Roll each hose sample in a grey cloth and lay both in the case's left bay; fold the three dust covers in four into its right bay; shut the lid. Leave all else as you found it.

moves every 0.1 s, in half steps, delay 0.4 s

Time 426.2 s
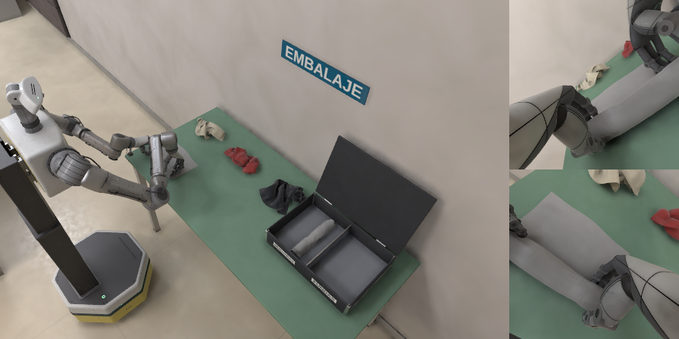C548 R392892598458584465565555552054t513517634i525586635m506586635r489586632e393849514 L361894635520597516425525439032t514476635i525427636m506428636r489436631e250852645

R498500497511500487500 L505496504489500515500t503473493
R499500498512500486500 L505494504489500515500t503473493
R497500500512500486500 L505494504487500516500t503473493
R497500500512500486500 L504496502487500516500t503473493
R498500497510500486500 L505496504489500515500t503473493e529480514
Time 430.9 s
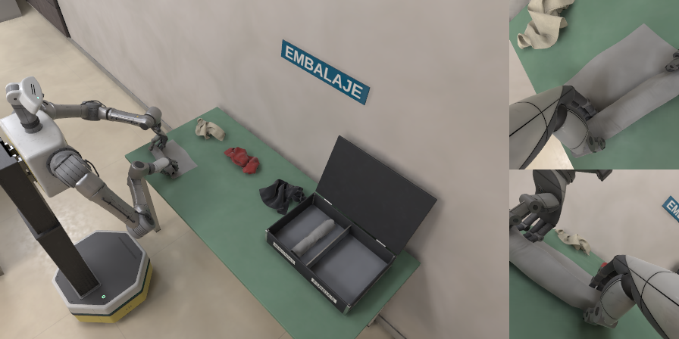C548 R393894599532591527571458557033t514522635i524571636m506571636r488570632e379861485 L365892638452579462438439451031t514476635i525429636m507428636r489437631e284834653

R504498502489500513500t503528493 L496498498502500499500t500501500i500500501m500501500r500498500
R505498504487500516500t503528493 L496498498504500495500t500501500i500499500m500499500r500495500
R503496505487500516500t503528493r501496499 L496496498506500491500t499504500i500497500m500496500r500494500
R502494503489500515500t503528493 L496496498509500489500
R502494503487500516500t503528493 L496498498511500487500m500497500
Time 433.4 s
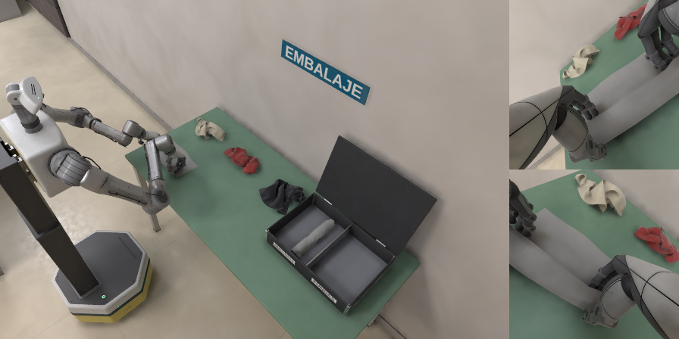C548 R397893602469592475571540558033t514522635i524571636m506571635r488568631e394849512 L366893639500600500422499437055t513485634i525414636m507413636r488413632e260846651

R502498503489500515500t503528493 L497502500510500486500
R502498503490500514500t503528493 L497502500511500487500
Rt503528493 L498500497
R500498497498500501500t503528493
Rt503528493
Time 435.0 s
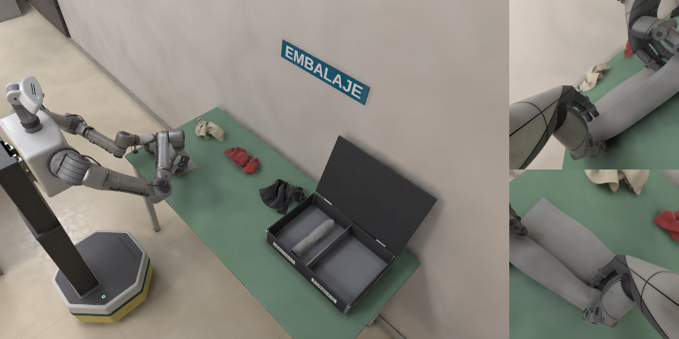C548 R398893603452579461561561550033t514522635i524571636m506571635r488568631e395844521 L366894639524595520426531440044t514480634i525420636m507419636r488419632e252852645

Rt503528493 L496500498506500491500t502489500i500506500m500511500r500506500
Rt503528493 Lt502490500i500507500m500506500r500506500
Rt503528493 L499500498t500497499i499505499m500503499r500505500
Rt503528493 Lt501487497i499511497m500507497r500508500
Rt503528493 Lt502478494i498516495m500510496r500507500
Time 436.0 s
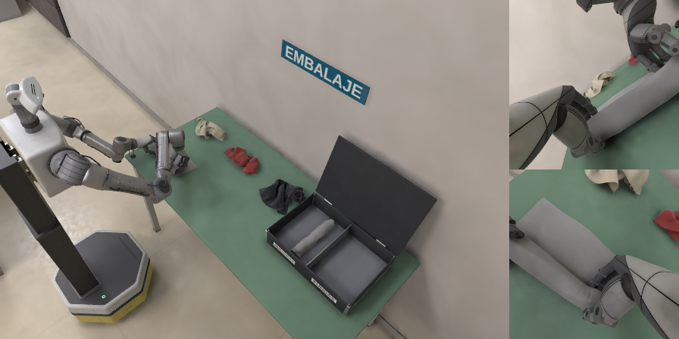C548 R398893603452579461561561550032t514522635i524571636m506571635r488568631e395844521 L366894639533590527430543443033t514476635i525427636m507427636r489436632e249854642

Rt502522494i499491497m500496498r500501500 Lt503473493
R498496497t501510498i500501499m500503500r500508500 Lt503473493
R498496497502500499500t500499499i500510500m500510500r500512500 Lt503473493
R498496497t499495500i500511500m500510500r500513500 Lt503473493
R498496497500500497500t499492500i500510500m500509500r500510500 L500500500495500506500t503473493
R498496497502500496500t500499500i501500500m500499500r500501500 L502500503490500514500t503473493
R496496498505500497500t500499500i501500500m500499500r500501500 L505498504488502518500t503473493
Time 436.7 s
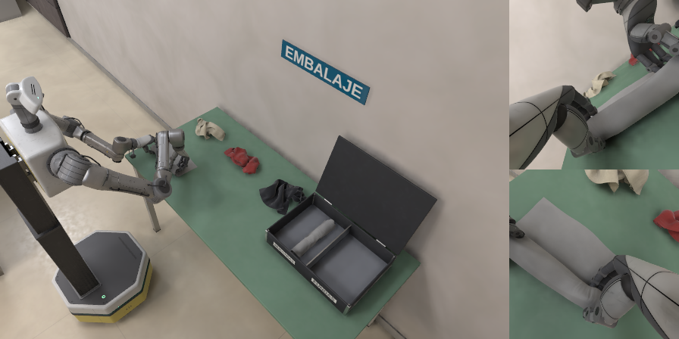C548 R398892603453579462562561550034t514525634i525575636m506576635r488574631e395844521 L366894639533590527430543443033t514476635i525427636m506427636r489437632e249854642

R496496498504500495500t499497500i500502500m500502500r500503500 L505496504487500516500t503473493
R498496497506500491500t499494500i500505500m500506500r500506500 L504496502487500516500t503473492e525480519
R499496498511500487500 L504496502487500516500t503473492
R499498498512500486500i500502500 L502496503487500516500t503473492
R498498497512500486500 L504496502487500516500t503473493
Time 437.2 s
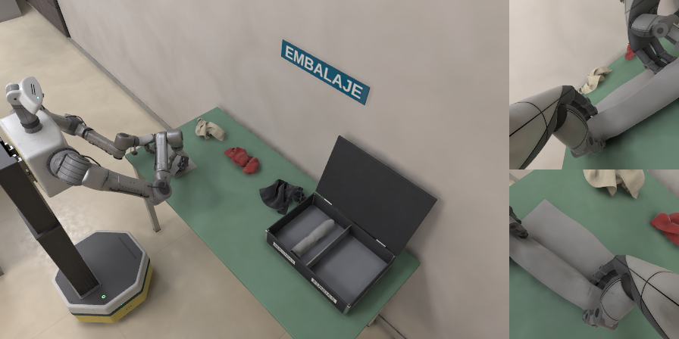C548 R398892603455582464564557552047t513519634i525582636m506582635r488583631e395845519 L367894639523596519426529440032t514476635i525427636m506428636r489437632e253852645

R498498497511500487500 L505496504487500516500t503473493
R499498498510500486500 L505494504487500516500t503473493
R499500498511500485500 L505496504487500516500t503473493
R497500500512500486500 L505496504489500515500t503473493
R496500498511500487500 L505494504489500515500t503473493
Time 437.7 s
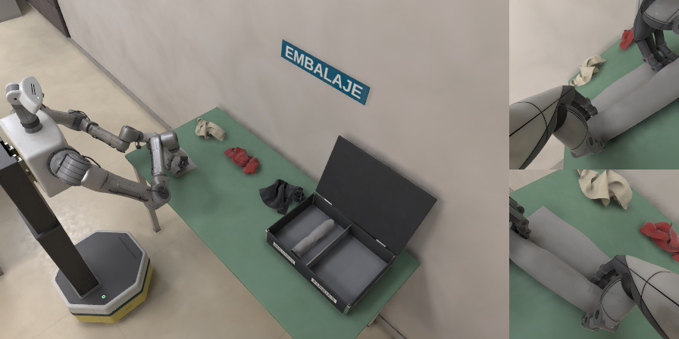C548 R398892603466590473570543557056t513515634i525586636m506587635r488587631e394848513 L368894640508600506422510438032t514476635i525427636m506428637r489437632e259847649

R498500497511500487500 L504496502487500516500t503473493m500510496e529478514
R499500498511500485500 L504496502487500516500t503473493
R499500498511500485500 L505496504487500516500t503473493
R498500497512500486500 L505496504486500515500t503473493
R496500498512500486500e497504482 L504496502489500515500t503473493
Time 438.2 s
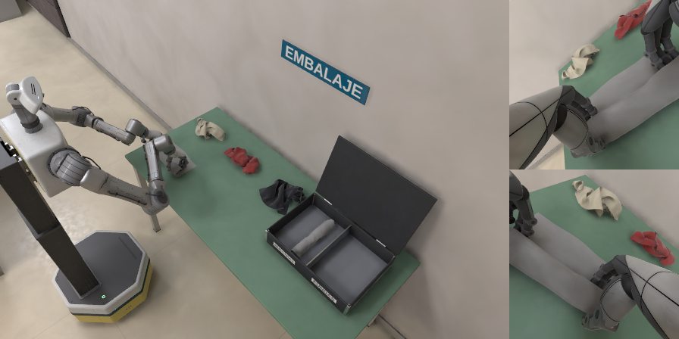C548 R398892603479596483575528561056t513515634i525586636m506587635r488587631e393850508 L369893641492600494422490438032t514476635i525427636m506428637r489437632e267842653

R496502498511500487500 L504496502489500515500t503473493
R499500498511500487500 L503496505487500516500t503473493
R499500498511500485500 L505496504487500516500t503473493
R498502497511500485500 L505498504489500515500t503473493
R496502498512500486500 L505498504489500515500t503473493
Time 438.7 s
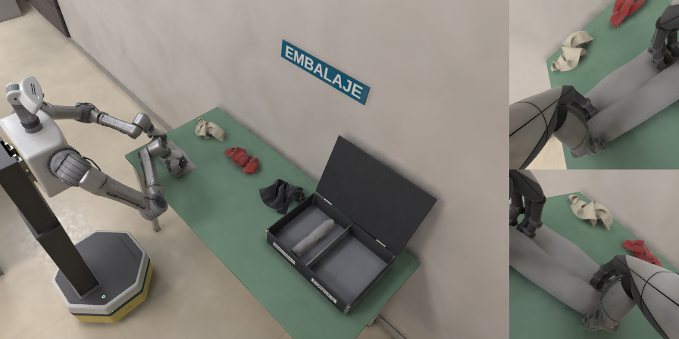C548 R399893603492599493577510563056t513515634i525586636m506587635r488587631e391852503 L369893641477596482425471440032t514476635i525427636m506428637r489437632e274838654

R497502500511500487500 L502498503487500516500t503473493
R499502498511500487500 L502498503487500516500t503473493
R499500498512500486500 L504500502489500515500t503473493
R498500497511500485500 L505498504489500515500t503473493
R496502498511500485500 L504498502488500514500t503473493
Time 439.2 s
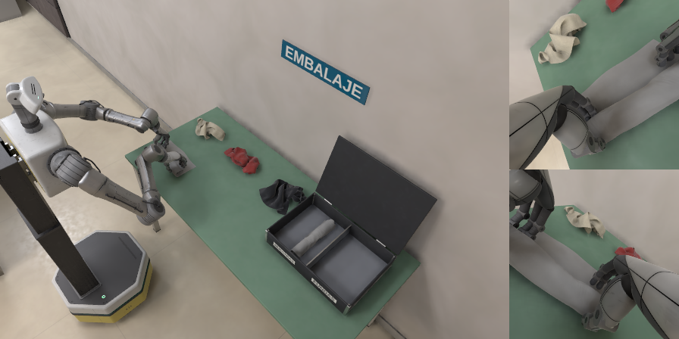C548 R399893604505600504577493563056t513515634i525586636m506587635r488587631e388855498 L370893642463588470431453445032t514476635i525427636m506428636r489437632e282834654

L501498502491500509500t503473493
R497500500503500498500 Lt503473493
R499500498 Lt503473493
Lt503473493
Rt500502500i500499500m500499500r500499500 Lt503473493
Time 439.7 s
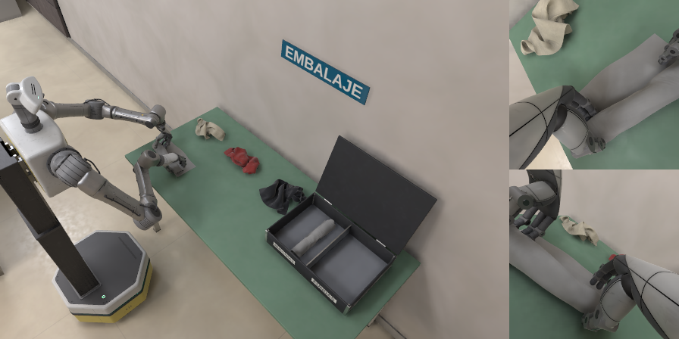C548 R400894604517598514576478562056t513515634i525586636m506587635r488587631e385858494 L371893642452579461439438451032t514476635i525427636m506428636r489437632e290831652

R499498498502500496500t501505500i500495500m500495500r500495500 Lt503473493
R497498500506500491500t501506500 Lt503473493
R496498498509500489500i500495500m500495500r500495500e495504493 Lt503473493
R496498498509500489500t500501500i500498500m500499500r500495500 Lt503473493
R498500497509500489500t500507499i499495499m500498499r500494500 Lt503473493
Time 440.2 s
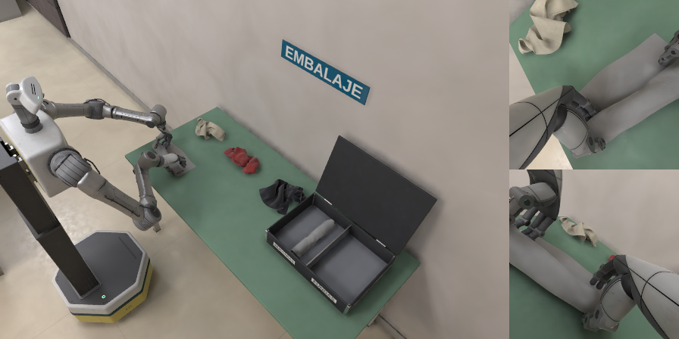C548 R400894604518597515575477561053t513516634i525585636m506586635r488586631e385858493 L371893643452579461439438451032t514476635i525427636m506428636r489437632e290831652

R496500498509500489500t500501500i500497500m500498500r500498500 Lt503473493
R496500498509500489500t501504500i500494500m500494500r500497500 Lt503473493
R496500498509500489500t501505500i500493500m500492500r500495500 Lt503473493
Rt502509500i500493500m500489500r500492500 Lt503473493
Rt502511500i500495500m500495500r500495500 Lt503473493
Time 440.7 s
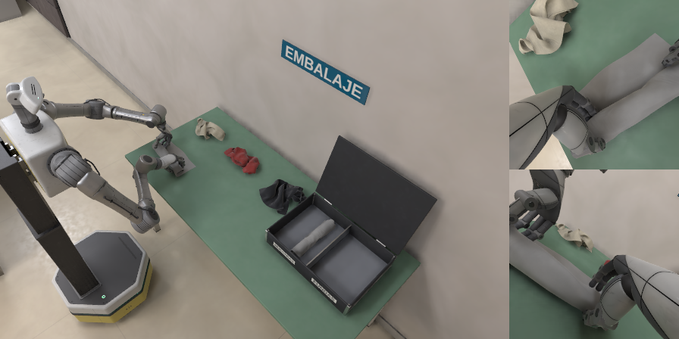C548 R400894604528593522572464559041t514522634i524578635m506581635r488578631e382860490 L371893643452579461439438451032t514476635i525427636m506428636r489437632e290831652

Rt500499500i500494500m500495500r500495500 Lt503473493
Rt501507499i500495499m500496499r500493500 Lt503473493
Rt502516496i499490497m500493497r500492500 Lt503473493
Rt503525494i498487496m500492497 Lt503473493
Rt503527493i498486496m500491497 Lt503473493
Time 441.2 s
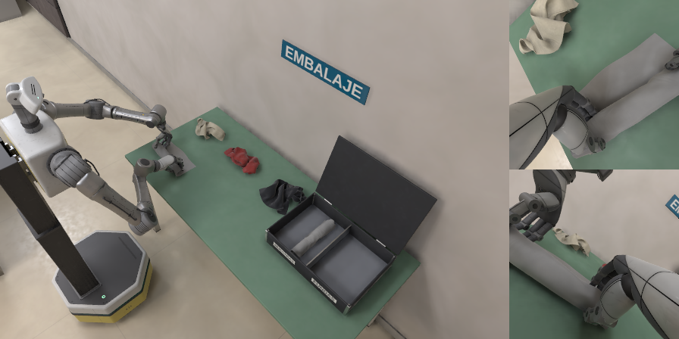C548 R399894604533591526570458557034t514523635i525573636m506574636r488572632e381861489 L371892643452579461439438451032t514476635i525427636m506428636r489437632e290831652

Rt503527493r501493497 Lt503473493
Rt503526493 Lt503473493
Rt503526494 Lt503473493
Rt503526494r500495498 Lt502479495i499512497m500505498r500496500
R497500500502500499500t503526494 L497496500502500499500t500493498i500500498m500497498r500489500
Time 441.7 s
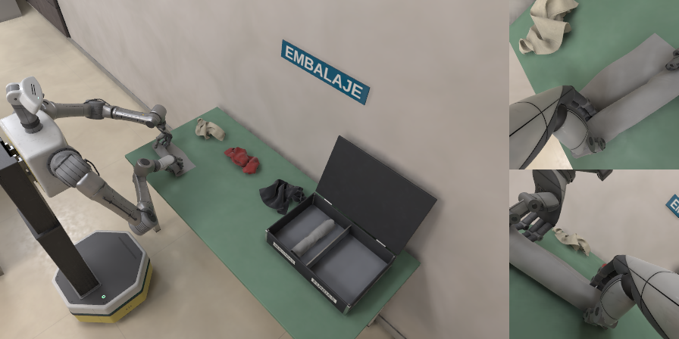C548 R399894604533591526571458557034t514522634i525571636m506574636r488569633e381861489 L371893643452579461439438451032t514476635i525427636m506428636r489437632e290831652

Rt503526494 L496494498t499503499i500492499m500490499r500483500
R500500500500500500500t503526494r500496499 L496494498502500499500t499506499i500490499m500490499r500488500
R501498502495500506500t503526493 L496496498502500499500t499508500i499491500m500491500r500489500
R502498503491500511500t503527493 L496496498502500499500t500501500i500499500m501500500r500498500
R503496505489500515500t503527493e521486519 L497496500502500496500t500501500i500499500m500499500r500496500
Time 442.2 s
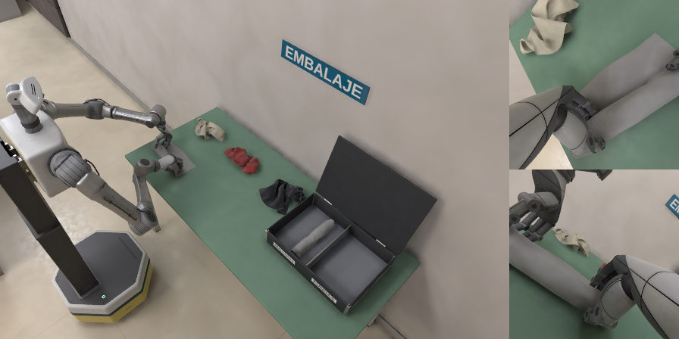C548 R399894604533591526571458557034t514522634i525571636m506574636r488568632e381861489 L371892643453579462438439450035t514475634i525424635m506424635r489427632e289831652

R503494505489500515500t503527493 L497496500505500494500t499503500i500497500m500497500r500495500
R503494505489500515500t503527493 L496496498507500490500t499505500r500494500
R502494503487500516500t503527493 L496498498511500487500
R504494502487500516500t503527493 L497498500512500486500e480504507
R505496504487500516500t503527493 L499498498511500485500
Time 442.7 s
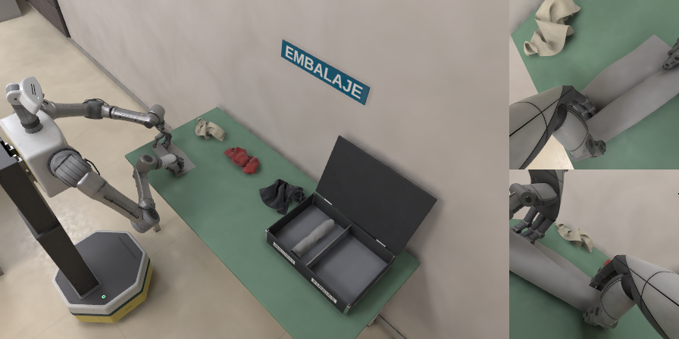C548 R400894605523595519574470560034t514522635i525570636m507573636r488568632e384859493 L371892643455582464436443448048t513481634i525417635m506417635r488417632e287831653

R505494504487500516500t503527493 L499498498510500486500
R502494503486500515500t503527493 L498500497510500486500
R505494504488500514500t503527493 L496500498512500486500
R505496504489500515500t503527493 L497500500512500486500
R503496505487500516500t503527493 L499498498510500486500
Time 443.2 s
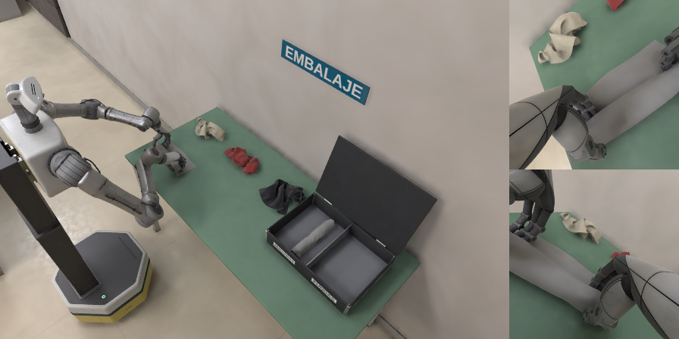C548 R401894605507600507578490562033t514522635i525570636m507573636r488568632e388856498 L371892643466590473430457443055t513485634i525414635m506414635r488413632e281833655

R503494505487500516500t503527493e520480528 L496500498510500486500
R504494502487500516500t503527493 L496502498511500487500
R506496501487500516500t503527493 L499500498512500486500
R505496504489500515500t503527493 L499500498511500485500
R503496505489500515500t503527493 L496500498511500485500
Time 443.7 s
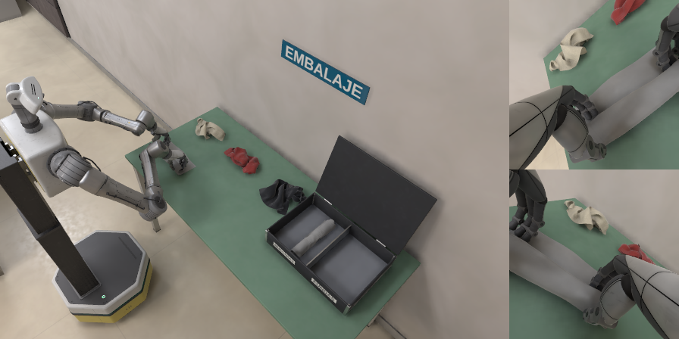C548 R402893606493600494578509562034t514522635i525570636m507573636r488568632e392852505 L371892643479596483425473439055t513485634i525414635m506414635r488413632e275837654

R505496504487500516500t503527493 L496500498511500487500
R504498502487500516500t503527493 L498500497511500487500
R504496502488500514500t503527493 L499500498511500485500
R504496502489498515500t503527493 L498502497511500485500e482510495
R503498505487498516500t503527493 L497502500511500485500
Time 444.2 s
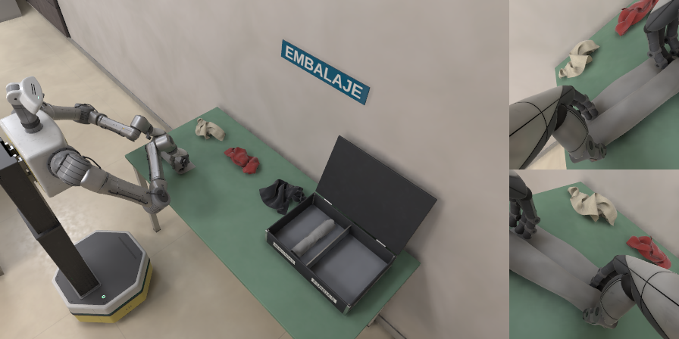C548 R403893607477596482575529560033t514522635i525570636m507573636r488569632e395848511 L372893643492599494423490437055t513485634i525414635m506414635r488413632e269841653

R505498504487500516500t503527493 L497502500510500486500
R505498504489500515500t503527493 L496502498511500487500
R504498502488500514500t501506499i500498499m500498499r500498499 L498500497512500486500
R504498502486500515500t501514497i500493498m500496498r500496499 L498502497512500486500
R504500502489500515500t502522495i499489497m500493498 L499502498510502486500
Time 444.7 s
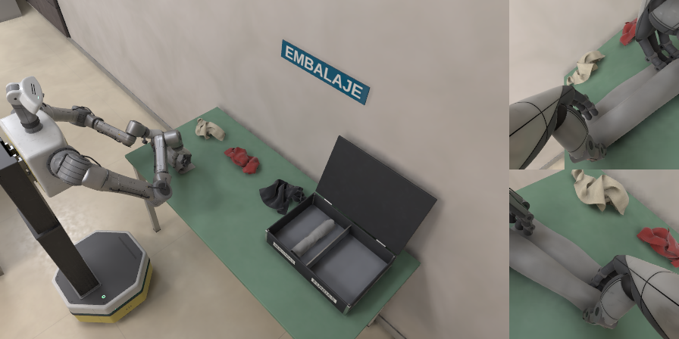C548 R403892607463588471568547556033t514522635i525570636m507573636r488569632e396844519 L372893644505600504423507437055t513485634i525414635m506414635r488413632e264844651

R501500502493500510500t503527493i498486496m500492497r500495498 L499502498506502491500
Rt503527494
R499496498t503527494
Rt503527494
Rt503527493r501496499
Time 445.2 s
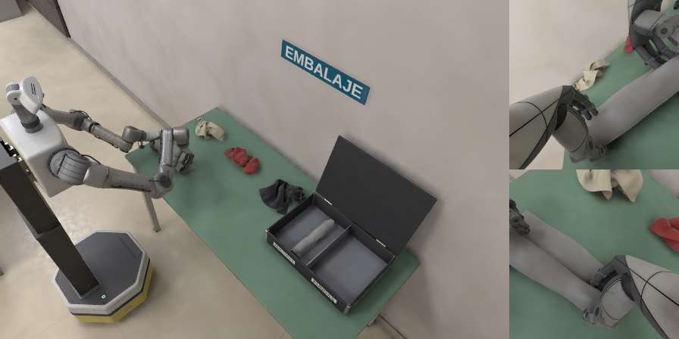C548 R404892608452579462561562550034t514522634i525570636m507573636r488568632e397840527 L372894644517598514424521439055t513485634i525414635m506414635r488413632e260848649

Rt503527493
Rt503527493 L499498498503498498500t501496500i500503500m500503500r500504500
Rt503527493 L499498498507498493500t501494500i500505500m500505500r500505500
Rt503527493 L498500497507500490500r500505500
Rt503527493 L497500495508500487500t500499500i500501500m500499500r500505500
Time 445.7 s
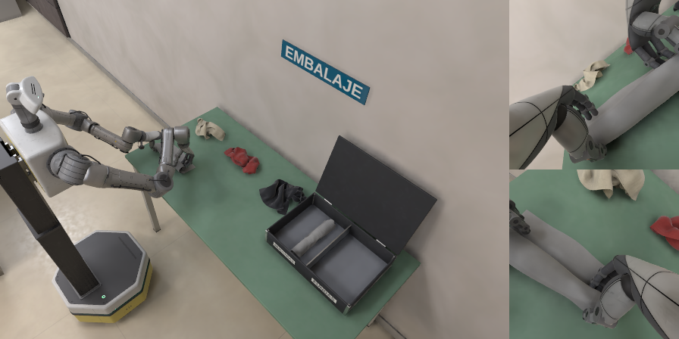C548 R404892608452579462561561550033t514522635i524570636m507573635r489568632e397840527 L372894644517598514424522439055t513485634i525414635m506414635r488413632e260848648

R499498498t503527493 L498498497510500486500t500494500i500503500m500501500r500505500
Rt503527493 L498500497509500489500t500500501i500501500r500502500
Rt503527493 L498500497509500489500t501497500i500505500m500506500r500503500
Rt503527493 L496500498509500489500t501495500i500507500m500508500r500506500e492506496
Rt503527493 L496500498507500493500t502491500i500510500m500510500
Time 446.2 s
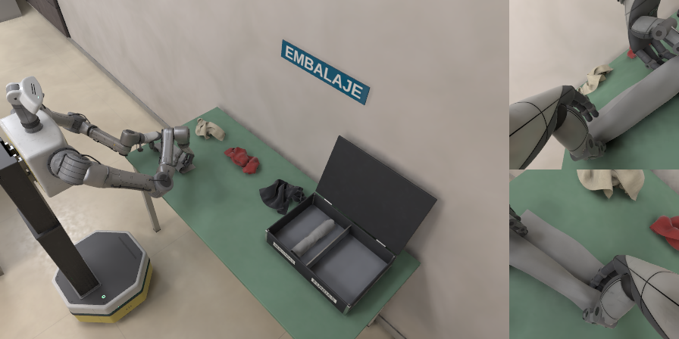C548 R404892608452579462561561549033t514522635i524570636m507573635r489568632e397840527 L372894644526594521427533440047t513481634i525418635m506417635r489420632e256851645

Rt503527493 Lt502489500i500510500m500511500r500506499
Rt503527493i499486496 Lt502490500i500505500m500505500r500506499
Rt503527493 Lt500499499i500506499m500506499
Rt503527493 Lt501487497i499508498r500507500
Rt503527493 Lt502479494i499513496m500508497
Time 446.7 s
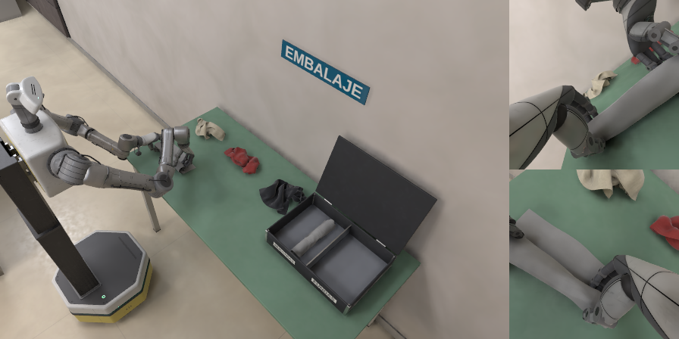C548 R404892608452579462562561549033t514522635i524571636m507573635r489568632e397840527 L372894644533591527430542443033t514476635i525426636m506426636r489427632e254853644

Rt503527493 Lt503471493i498515496m500509497
Rt503527493 Lt503472493
Rt503527493 Lt503472493
Rt503527493 Lt503472493
Rt502525494i499488496m500493498r500497499 Lt503472493
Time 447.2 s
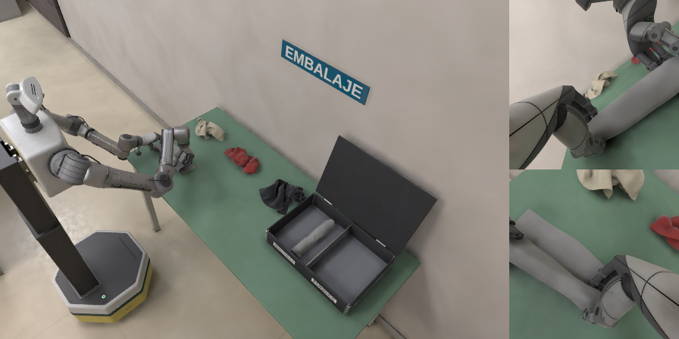C548 R404892608452579462562561549033t514522635i525571636m507573635r489568632e397840527 L372894644533591527430542443033t514477635i525428636m507428636r489436631e254853644

R498496497502500499500t501515497i500497498m500499499r500504500 Lt503473493
R498496497503498498500t500502499i500507500m500506500r500511500 Lt503472492i498516495
R498496497t499496500i500511500m500509500r500515500 Lt503472492
R498496497502500499500t499494500i500510500m500509500r500513499 L502498499498500501500t503472492
R497496495502500499500m500505500r500506499 L503496500493502507500t503472492
R497496495502500496500t500500499i500500499m500499500r500499500 L504496502488502514500t503472492
R498498497504500495500t500498500i500501500m500501500r500501500 L504496502487500516500t503472492
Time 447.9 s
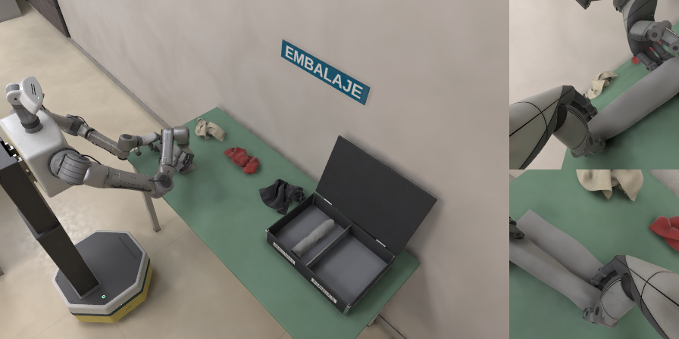C548 R404892608453580462562560551035t514525634i525575636m507577635r489575632e397841526 L372894644533591527430542443033t514476635i525427636m507427636r489436631e254853644

R499498498507500493500t499496500i500504500m500504500r500504500 L504494502487500516500t503472492
R499496498509500489500 L504494502487500516500t503472492
R498496497510500486500i500503500 L504494502487500516500t503472492
R498498497511500485500 L506494501487500516500t503472492
R497498500512500486500 L505494504487500516500t503472492e530474518
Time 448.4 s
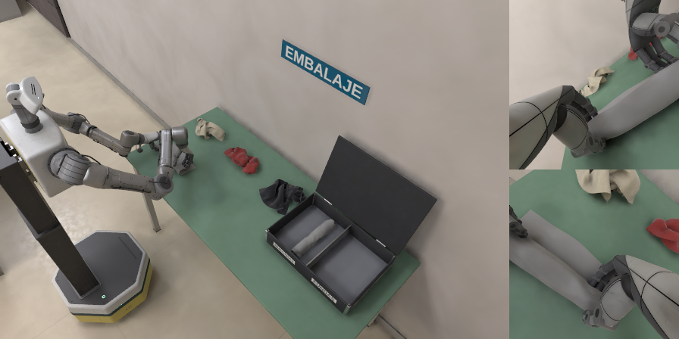C548 R404892608456582464564557552048t513519634i525583635m507583636r489583631e397842523 L373894644523595519426530440033t514476635i525427636m507427636r489436631e258850647

R497498500511500487500 L504494502487500516500t503472492
R498500497511500487500 L505494504487500516500t503472492
R498500497512500486500 L505494504488500514500t503472492
R499500498512500486500 L504496502488500514500t503472492
R498500497510500486500 L504494502487500516500t503472492
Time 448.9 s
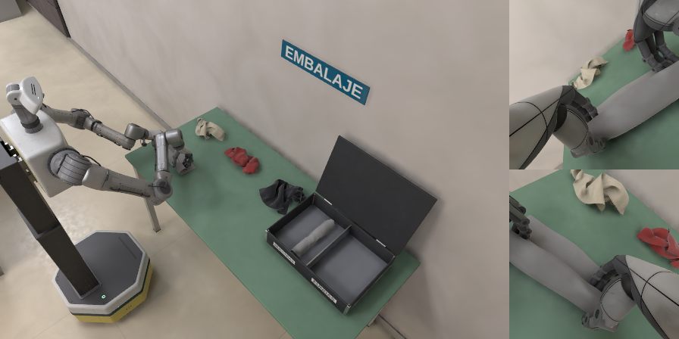C548 R404892608467591474570542557055t513515634i525587635m507587636r489587631e396845517 L374893645508599506422510438033t514476635i525427636m507427636r489436631e265844651

R499500498510500486500e498504484 L503496505487500516500t503473492
R497500500512500486500 L503496505487500516500t503473492
R496500498512500486500 L505496504487500516500t503473492
R498500497512500486500 L505494504489500515500t503473493
R498500497510500486500 L504496502489500515500t503473493
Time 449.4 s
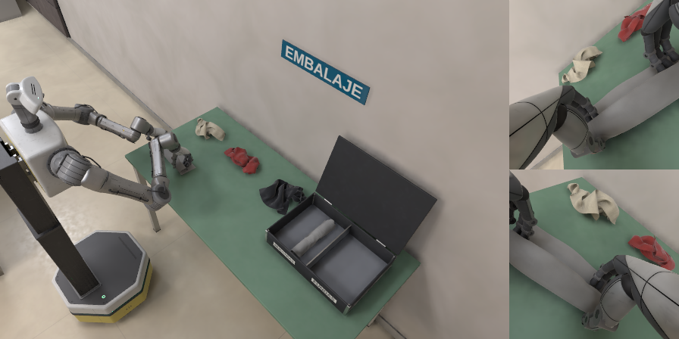C548 R405892608480596483575526561056t513515634i525587635m507587636r489587631e395847512 L375893645493600494422491438032t514476635i525427636m507427636r489436631e272839654

R499500498510500486500 L504496502487500516500t503473493
R497502500512500486500 L505496504487500516500t503473493
R496502498512500486500 L503496505489500515500t503473493
R498500497512500486500 L504498502488500514500t503473493
R499500498512500486500 L502498503488500514500t503473493
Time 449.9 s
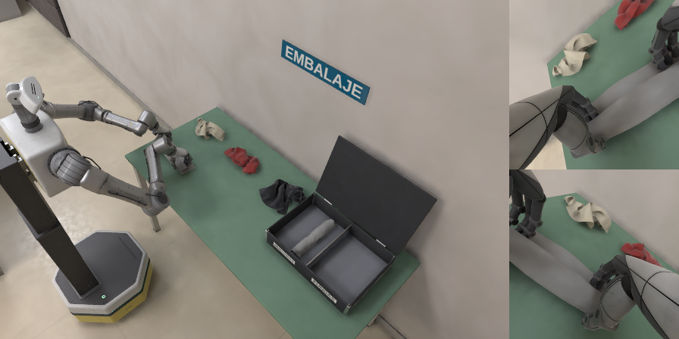C548 R405893608493600494577510563056t513515634i525587635m507587636r489587631e393850506 L376893646478596482425471440033t514476635i525427636m507427636r489436631e280834654

R497502500511500485500 L503498505487500516500t503473493
R496502498510500486500 L505498504487500516500t503473493
R498502497511500487500e494506487 L504500502489500515500t503473493
R499502498512500486500 L504500502489500515500t503473493
R499502498509500489500 L501498502489500513500t503473493
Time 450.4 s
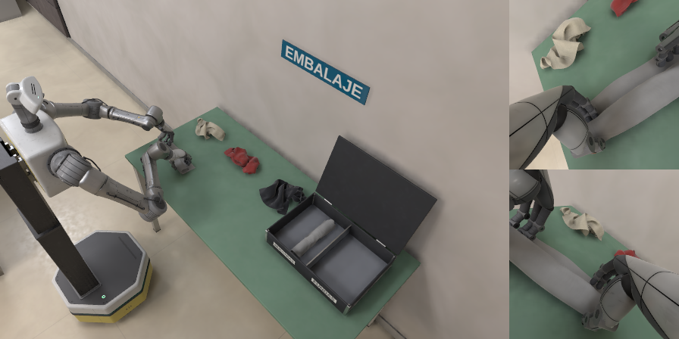C548 R406893609506600505577492563056t513515634i525587635m507587636r489587631e390854501 L377892647464589471431454445032t514476635i525427636m507428636r489436631e289830653

R497500500505500494500 Lt503473493
Lt503473493
Lt503473493
Lt503473493
R499498498 Lt503473493
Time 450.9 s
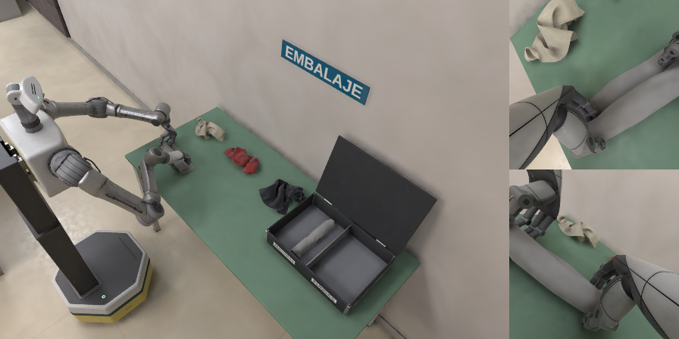C548 R406894609517597514576478562056t513515634i525587635m507587636r489587631e387856498 L377892647453579461438439451033t514476635i525427636m507427636r489436631e296827651

Rt500502500i500499500m500498500r500499500 Lt503473493
R497498495502500496500t501506500i500495500m500495500r500495500 Lt503473493
R495498493506502491500m500495500 Lt503473493
R494498495507502490500i500495500m500495500r500495500 L499498498t503473493
R494498495507502490500t500503500i500498500m500499500r500494500 Lt503473493
R494498495509500489500t501509498i499495499m500497499r500494500 Lt503473493
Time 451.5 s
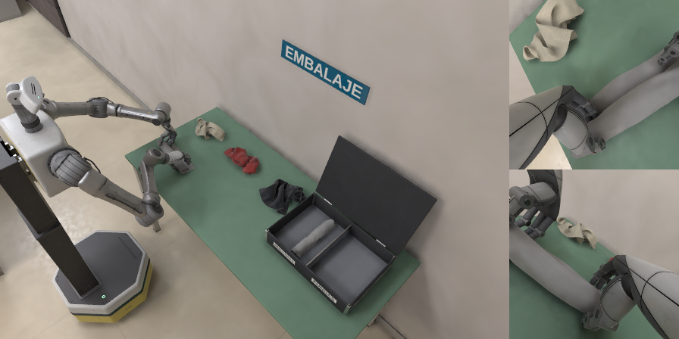C548 R406894609518597515575477561054t513516634i525586635m507586636r489587631e387856497 L377892648453579461438439450033t514476635i525427636m507427636r489436631e296827651

R495500496509500489500t500501500i500498500m500497500r500499500 Lt503473493
R496502498507500490500t501503500i500495500m500494500r500498500 Lt503473493
R496500498507500490500t501504501i500493501m500492501r500495500 Lt503473492
R496500498505500494500t501509500i500490500m500490500r500491500 Lt503473492
Rt502510500i500495500m500494500r500495500 Lt503473492
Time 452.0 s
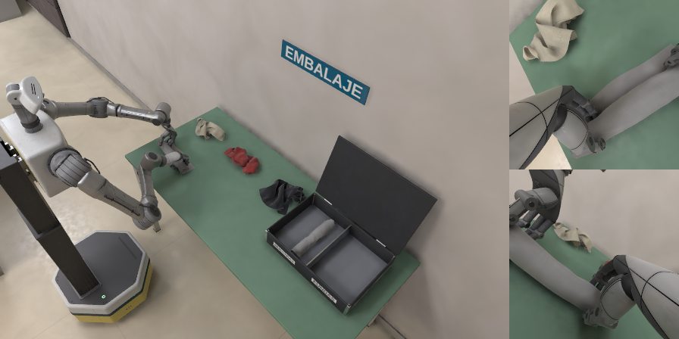C548 R405894608528594522573465558039t514524634i525579635m507580635r489578631e383859494 L377892648453579461438439450033t514476635i525427636m507427636r489436631e296827651

Rt500501499i500495499r500495500 Lt503473493
Rt501512498i499492498m500494498r500493500 Lt503473493
Rt502520495i499487497m499491497 Lt503473493
Rt503528493i498484496m499490497 Lt503473493
Rt503528493 Lt503473493
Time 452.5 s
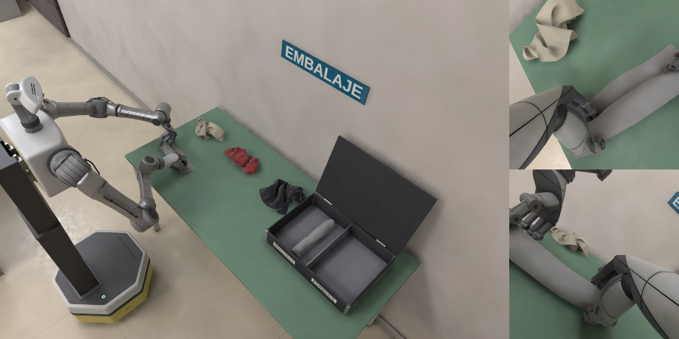C548 R405894608533591526571458556035t514524635i525574636m507575637r489572631e382860493 L377892648453579461438439450032t514476635i525427636m507427636r489436631e296827651

R499500498t503527493 Lt503473493
Rt503527493r500494498 Lt503473493
Rt503527493 L497496500t502479495i499511497m499505497r500496501
Rt503527493 L496496498t500493498i500499499m500497498r500488501
Rt503527493r500495498 L493496497502502499500t499504499i500491499m500490499r500482500
Rt503528493 L493496497t499507499i500490499m500490499e499494506
R501500502496500505500t503528493e514492510 L495496496502500499500t498509500i500490500m500491500r500490499
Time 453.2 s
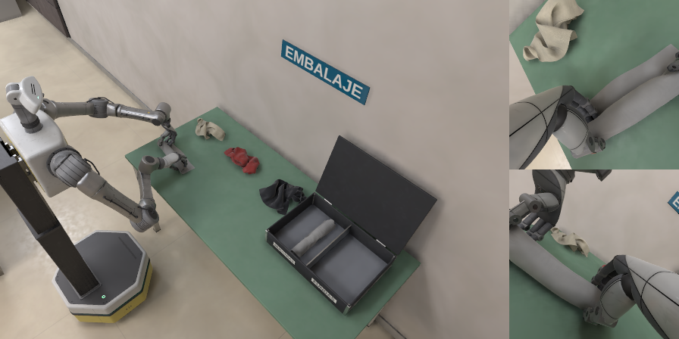C548 R405894608533591526571458556034t514523635i525572636m506574637r489568632e382860493 L377892647453579461438439450032t514476635i525427636m507427636r489436631e296827651

R504498502491500511500t503528493r500496499 L497496495502500499500t500501500i500499500m500501500r500499500
R505498504487500516500t503528493 L496496498503500498500t500501500i500499500m500500501r500498500
R505498504487500516500t503528493 L496496498505500494500t499503500i500498500m500497500r500496500
R503498505486500515500t503528493 L496496498507500490500t499505500i500495500m500494500r500494500
R503498505486500515500t503528493 L497496500509500489500r500496500
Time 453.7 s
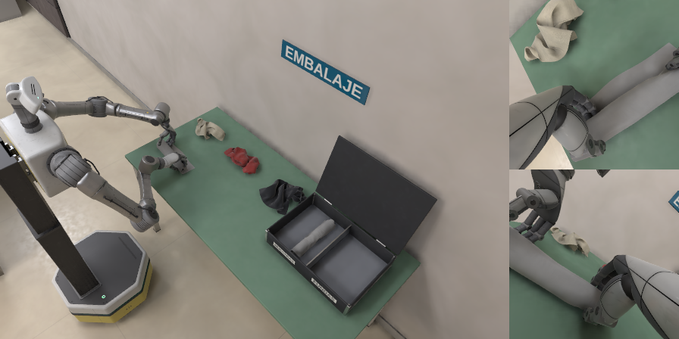C548 R405894608530592524572461557034t514522635i525571636m506573637r488567631e384859494 L377892647453580463437440450050t513482634i525416635m507416635r489417631e295827652

R505498504487500516500t503528493 L497498500510500486500
R505496504487500516500t503528493 L497498500511500485500t500501500
R505496504487500516500t503528493 L498500497511500485500
R502496503487500516500t503528493 L498500497511500487500
R502496503487500516500t503528493 L497500500511500487500
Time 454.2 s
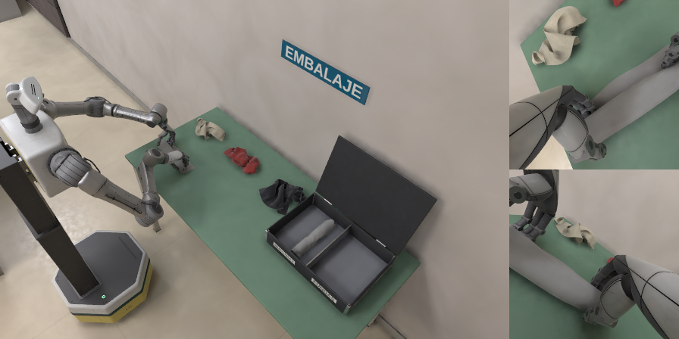C548 R406894609516598512577480561034t514522635i525571636m506573637r488567632e388856499 L377891647460586469433449446056t513485634i525412635m507412635r488412631e289829654

R505494504489500515500t503528493e520478528 L497498500511500485500
R505494504488500514500t503528493 L498498497511500485500
R505496504486500515500t503528493 L498500497510500486500
R505496504487500516500t503528493 L499500498510500486500
R505494504487500516500t503528493 L497502500511500487500
